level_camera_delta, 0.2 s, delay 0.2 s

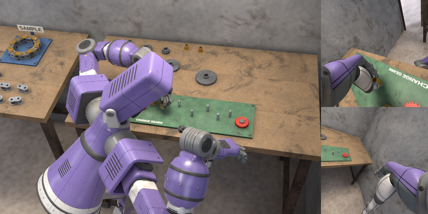R 125 1083 735, 0 100 0, 88 0 47, 96, tips 15 -12 123, 21 106 124, 4 106 125, -13 107 122. L -75 1321 1221, 0 100 0, -76 0 65, 11, tips 14 -34 124, 24 -59 125, 6 -61 124, -10 -43 56. Base. Camera 1390, -5 74 67, 100 6 0

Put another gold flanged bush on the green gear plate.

R500500500 L500511500500500500489t500489497i500503499m500507497r500501501 B500500500
